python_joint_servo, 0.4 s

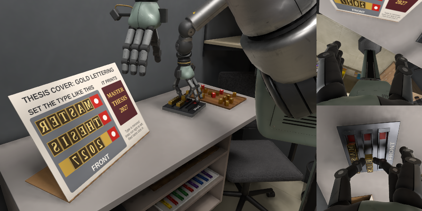R joints -35 133 6 114 -46 20 -34, 437 -432 920, -5 -1 -100, -98 18 5, 13, tips 0 -17 144, 23 78 145, 0 14 146, -23 78 145. L joints 145 20 -108 113 -71 48 -87, 408 51 1179, 0 0 -100, 0 -100 0, 126, tips 0 76 145, 23 -74 147, 0 -74 147, -23 -74 147. Torso joints 719. Base. Camera 147 613 1316, 35 -85 -39, -92 -38 1
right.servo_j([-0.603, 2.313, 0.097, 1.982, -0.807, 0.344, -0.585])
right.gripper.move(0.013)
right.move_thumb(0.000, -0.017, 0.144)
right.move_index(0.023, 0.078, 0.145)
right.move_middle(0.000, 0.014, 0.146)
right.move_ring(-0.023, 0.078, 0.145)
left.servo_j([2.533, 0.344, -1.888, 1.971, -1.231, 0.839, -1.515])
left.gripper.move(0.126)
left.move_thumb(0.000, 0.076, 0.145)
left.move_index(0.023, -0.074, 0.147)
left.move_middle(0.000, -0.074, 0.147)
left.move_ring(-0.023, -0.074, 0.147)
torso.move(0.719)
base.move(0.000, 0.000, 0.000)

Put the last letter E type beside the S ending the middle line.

right.servo_j([-0.635, 2.310, 0.105, 1.980, -0.792, 0.324, -0.580])
right.gripper.move(0.000)
right.move_thumb(0.000, -0.003, 0.138)
right.move_index(0.023, 0.077, 0.145)
right.move_middle(0.000, -0.007, 0.136)
right.move_ring(-0.023, 0.079, 0.144)
